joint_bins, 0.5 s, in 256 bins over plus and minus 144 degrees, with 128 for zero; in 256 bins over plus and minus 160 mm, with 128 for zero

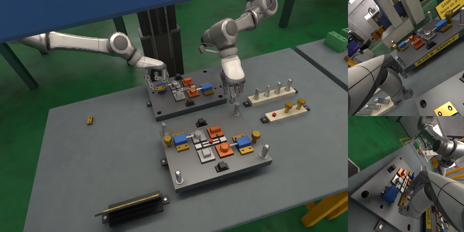R joints 45 59 -102 130 0 -32 26, 388 -102 80, 30 3 -95, 1 100 3, 21, tips 14 23 134, 16 72 135, 7 48 67, -11 47 60. L joints 20 34 -56 115 1 -79 67, 540 135 74, 2 -1 -100, -100 0 -2, 20, tips 14 -25 134, 16 -77 135, 7 -47 80, -11 -43 71. Torso joints 870. Base. Camera 1077 -161 643, -67 9 -74, 26 96 -11

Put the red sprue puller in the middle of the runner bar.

128 127 128 129 128 127 128 15 128 128 128 128 128 128 128 128 128 128 128 128 130 134 133 119 137 140 123 50 128 128 128 128 128 128 128 128 128 128 128 128 129 128 128 128
